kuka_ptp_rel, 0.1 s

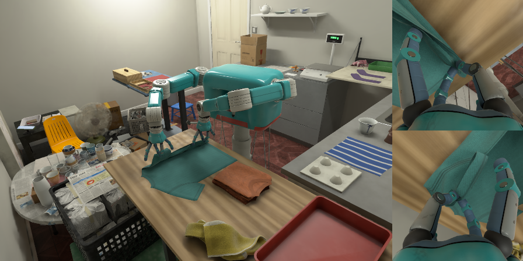R joints 89 27 -79 57 93 -85 -33, 579 -115 92, 2 -2 -100, 18 98 -1, 0, tips 0 -6 123, 76 0 122, 0 8 124, -76 0 122. L joints 101 12 -93 104 -89 61 11, 278 -81 42, -2 -12 -99, -17 -98 12, 1, tips 0 5 124, 75 0 122, 0 -9 124, -81 0 120. Torso joints 473. Base. Camera 1219 754 760, -64 -61 -46, -66 75 -7

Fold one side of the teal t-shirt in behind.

R: PTP_REL {A1 0.02, A2 -1.86, A3 -0.07, A4 -2.11, A5 -0.33, A6 0.14, A7 -0.22}
R: GRIP(0.0)
L: PTP_REL {A1 -0.85, A2 1.30, A3 -0.09, A4 1.18, A5 -1.08, A6 -1.33, A7 -0.04}
L: GRIP(0.0)
